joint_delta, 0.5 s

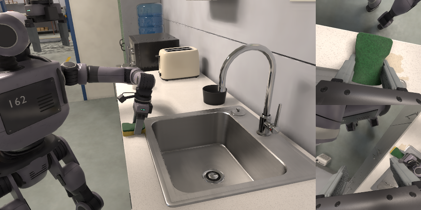R joints 161 -10 -111 53 -15 110 -117, 274 54 1304, 0 0 -100, 0 100 0, 94. L joints 72 53 -65 100 -83 102 -88, 417 263 927, -19 -18 -97, -71 70 1, 55. Torso joints 344. Camera 1002 -413 1426, -52 75 -41, 83 55 -5

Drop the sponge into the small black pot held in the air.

R499499500498500501500500 L472594516574519484481499
